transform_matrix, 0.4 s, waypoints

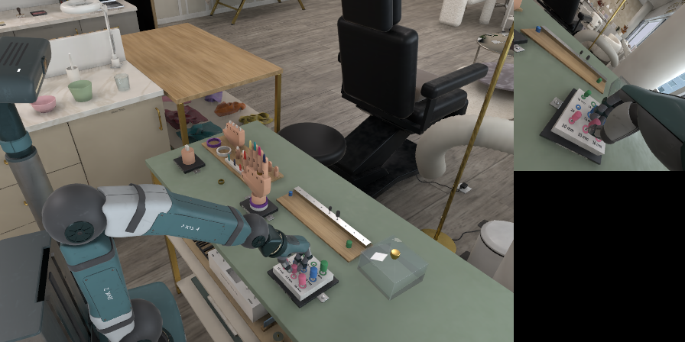R 461 63 70, 5 1 -100, 99 12 5, 7, tips 15 36 124, 24 57 125, 6 59 125. Camera 160 -538 870, 26 76 -59, 94 -33 -1
matrix: -0.121 0.991 0.053 0.461 0.993 0.121 0.005 0.063 -0.001 0.053 -0.999 0.070; gripper: 0.007; thumb: 0.015 0.036 0.124; index: 0.024 0.057 0.125; middle: 0.006 0.059 0.125

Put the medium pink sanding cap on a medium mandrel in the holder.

matrix: -0.114 0.992 0.053 0.461 0.993 0.114 0.007 0.063 0.001 0.053 -0.999 0.060; gripper: 0.000; thumb: 0.016 0.049 0.119; index: 0.023 0.050 0.122; middle: 0.006 0.052 0.122
